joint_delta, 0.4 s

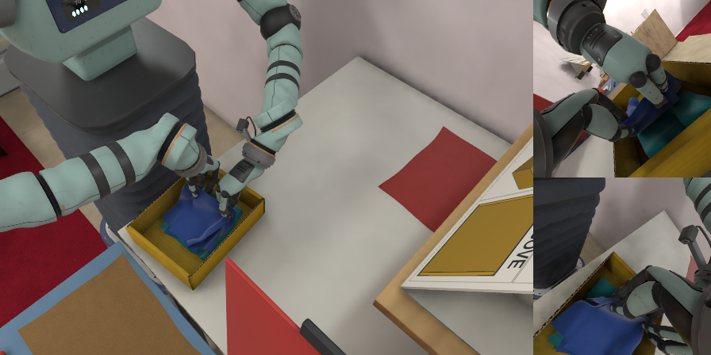R joints 60 42 -78 111 86 -72 12, 346 -56 67, 0 -31 -95, 1 95 -31, 1, tips 12 29 105, 19 41 105, 3 43 106. L joints 39 23 -49 87 92 -57 -30, 419 -51 66, 2 -30 -95, -6 95 -30, 1, tips 13 -28 105, 16 -41 105, 4 -43 106. Torso joints 314. Base. Camera 773 -317 780, -40 43 -81, 74 67 -1

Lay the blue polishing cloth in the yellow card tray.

R481513512503494529468509t501498500i499513500m500509500 L513497489495487490527511t500504500i501487500m500488499 B500500500
